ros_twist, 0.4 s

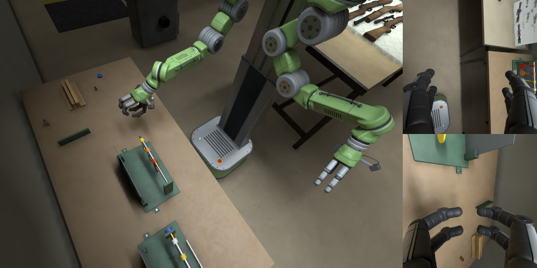R 642 -165 135, 72 -7 -69, 69 -5 72, 23, tips 19 -19 131, 18 19 130, -18 20 131, -18 -20 130. L 218 589 260, 43 27 -86, 90 -13 41, 126, tips 18 74 147, 18 -74 147, -18 -74 147, -18 74 147. Base. Camera 806 427 948, -40 -33 -86, -77 62 12

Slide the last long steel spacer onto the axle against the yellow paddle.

right_twist: {linear: {x: 0.001, y: -0.006, z: -0.001}, angular: {x: 0.04, y: -0.01, z: -0.03}}
right_gripper: {position: 0.023}
right_thumb: {thumb_x: 0.000, thumb_y: 0.000, thumb_z: 0.000}
right_index: {index_x: 0.000, index_y: 0.000, index_z: 0.000}
right_middle: {middle_x: 0.000, middle_y: 0.000, middle_z: 0.000}
right_ring: {ring_x: 0.000, ring_y: 0.000, ring_z: 0.000}
left_twist: {linear: {x: 0.000, y: 0.000, z: 0.000}, angular: {x: 0.00, y: 0.00, z: 0.00}}
left_gripper: {position: 0.126}
left_thumb: {thumb_x: 0.000, thumb_y: 0.000, thumb_z: 0.000}
left_index: {index_x: 0.000, index_y: 0.000, index_z: 0.000}
left_middle: {middle_x: 0.000, middle_y: 0.000, middle_z: 0.000}
left_ring: {ring_x: 0.000, ring_y: 0.000, ring_z: 0.000}
cmd_vel: {linear: {x: 0.000, y: 0.000}, angular: {z: 0.000}}
